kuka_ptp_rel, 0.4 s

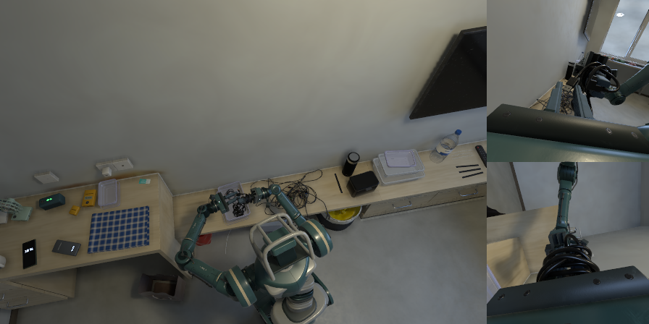R joints 19 10 -9 106 96 -68 -151, 459 -22 327, 17 98 8, -8 -7 99, 10. L joints 77 33 -96 78 5 49 71, 509 -25 307, -8 -100 0, -100 8 0, 21. Torso joints 155. Base. Camera -224 236 1998, 46 -21 -86, -51 -86 -7

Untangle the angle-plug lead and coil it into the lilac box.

R: GRIP(17.9)
L: PTP_REL {A1 -0.05, A2 3.24, A3 0.02, A4 -2.06, A5 -0.61, A6 5.15, A7 0.32}
L: GRIP(23.1)
